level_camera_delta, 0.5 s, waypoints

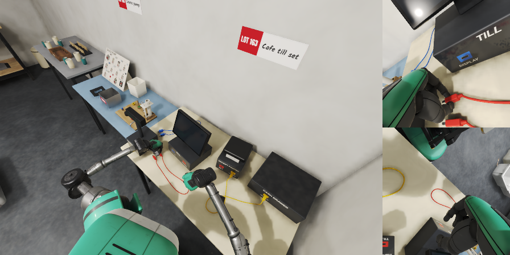R 48 760 377, 26 64 73, -70 64 -31, 17, tips 15 24 124, 15 70 125, 6 44 74, -10 40 66, -22 39 60. L -192 948 635, 2 100 -1, -51 0 -86, 0, tips 16 -36 123, 16 -56 124, 6 -44 66, -10 -40 59, -21 -40 53. Base. Camera 963, 2 74 68, 100 -2 0

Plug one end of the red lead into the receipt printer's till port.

R498532499500500500501t500501500i500500500m500500500r500500500l500500500 L504468499499502503500t502485494i503514494m500499496r499498497l500499498 B500500500
